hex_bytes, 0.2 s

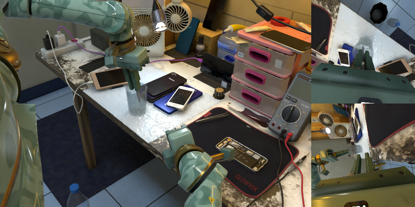R 40 510 581, -21 34 92, 29 92 -28, 13. L -62 473 769, 18 98 6, -84 12 52, 8. Camera 568, 0 57 82, 100 0 0

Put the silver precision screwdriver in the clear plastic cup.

800800800800800800E147FE80181A800800800FF3
